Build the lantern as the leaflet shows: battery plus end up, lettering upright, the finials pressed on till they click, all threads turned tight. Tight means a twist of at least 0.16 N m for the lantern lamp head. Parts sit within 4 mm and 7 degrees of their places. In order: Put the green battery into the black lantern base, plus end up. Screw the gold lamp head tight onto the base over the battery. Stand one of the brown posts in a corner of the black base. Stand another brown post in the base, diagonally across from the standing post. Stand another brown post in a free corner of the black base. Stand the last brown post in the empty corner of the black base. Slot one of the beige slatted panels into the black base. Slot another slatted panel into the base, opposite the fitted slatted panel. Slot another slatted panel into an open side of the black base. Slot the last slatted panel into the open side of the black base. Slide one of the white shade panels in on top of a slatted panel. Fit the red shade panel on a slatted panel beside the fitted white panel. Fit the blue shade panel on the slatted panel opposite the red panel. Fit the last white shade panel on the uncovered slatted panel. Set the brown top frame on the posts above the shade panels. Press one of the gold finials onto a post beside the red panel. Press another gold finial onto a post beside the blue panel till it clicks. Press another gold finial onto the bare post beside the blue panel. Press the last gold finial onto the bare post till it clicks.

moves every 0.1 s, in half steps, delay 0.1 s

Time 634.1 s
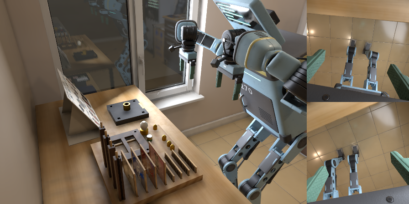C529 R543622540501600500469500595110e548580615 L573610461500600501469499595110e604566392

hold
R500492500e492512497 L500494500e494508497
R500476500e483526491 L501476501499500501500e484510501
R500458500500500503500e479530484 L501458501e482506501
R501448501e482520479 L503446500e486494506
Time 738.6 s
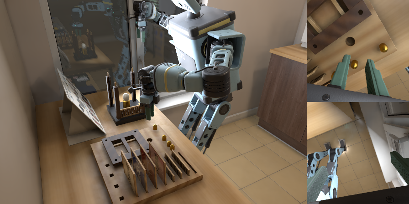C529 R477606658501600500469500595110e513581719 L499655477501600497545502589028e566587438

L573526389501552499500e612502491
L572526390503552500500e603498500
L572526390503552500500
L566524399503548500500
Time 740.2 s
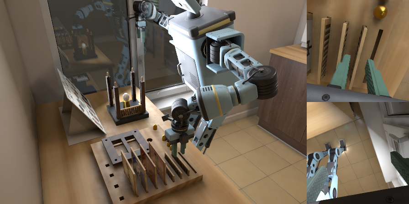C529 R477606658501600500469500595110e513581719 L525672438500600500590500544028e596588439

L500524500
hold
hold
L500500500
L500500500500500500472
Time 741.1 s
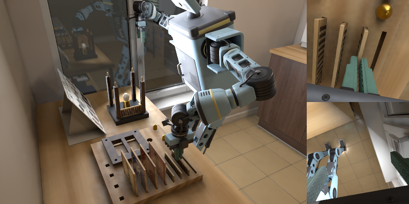C529 R477606658501600500469500595110e513581719 L525675438500600500590500544005e595589439

hold
L500496500
L500476497
L501448496
L500414506500496500500
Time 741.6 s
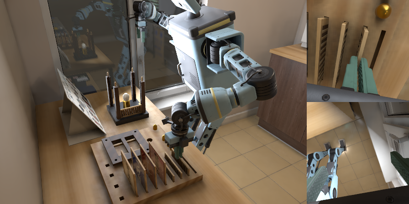C529 R477606658501600500469500595110e513581719 L525670437500600500590500544005e597588439

L493388518500492500500
L481386544501484499500
L468398568501474499500
L458412589500466500500
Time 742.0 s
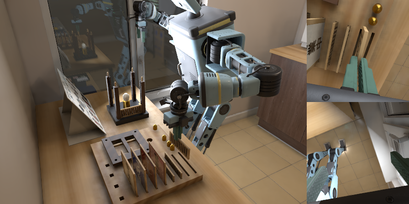C529 R477606658501600500469500595110e513581719 L521647446500600500584500554005e597585439

L454422599500462500500
L452428603501462499500e422480489
L451430604503460500500
L451430604501460501500
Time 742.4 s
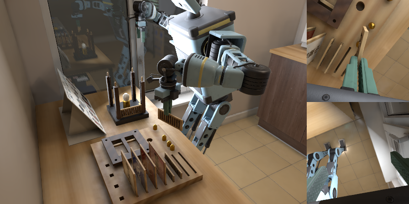C529 R477606658501600500469500595110e513581719 L511631467500600500565500576005e582582437

L452432606500460500500
L452436606500460500500
L449440608503458500500e389456527
L448448613503458500500e389450539
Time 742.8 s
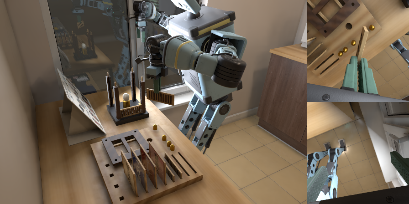C529 R477606658501600500469500595110e512581719 L501617490500600501540499592005e558574441

L447458617501458501500
L447472617501460501500
L445482618500460500500
L444486620500460500500e399462582
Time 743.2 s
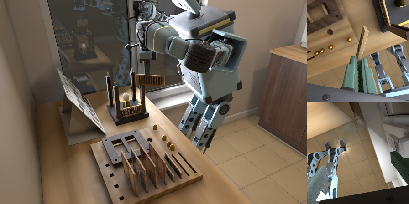C529 R477606658501600500469500595110e513581719 L489610515500600501510499599005e534565454

L445492621501460501500
L445498624501458501500
L447500620501460501500
L447500617501462501500e435480605
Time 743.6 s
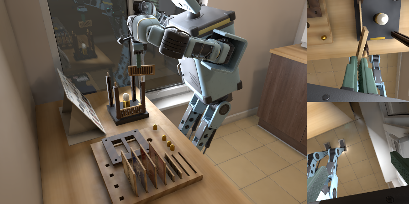C529 R477606658501600500469500595110e513581719 L477609542501600501481499598005e515560475

L447500611501464501500
L457500590501470501500
L470502563501478501500
L483500531501488501500
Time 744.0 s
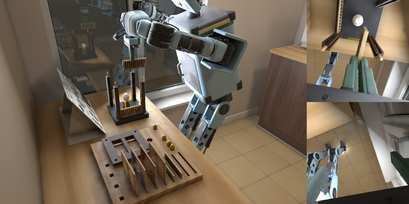C529 R477606659501600500469500595110e513581719 L469609560501600501461499592005e506557491

L494500508
hold
hold
L470502504
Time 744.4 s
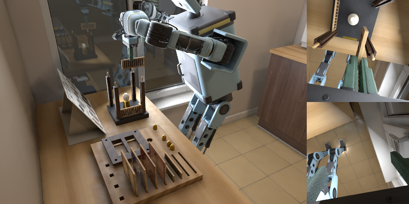C529 R477606658501600500469500595110e513581719 L467608563500600502458499591005e505558495

L441502508
L422504512
L418506513499498501500
L439518509e485514548
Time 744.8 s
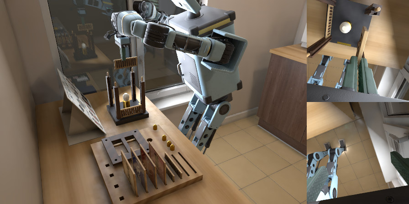C529 R477606658501600500469500595110e513581719 L452609565501600501457499590005e501561505

L463530505e490512530
L484536501
L494532500
L499522499
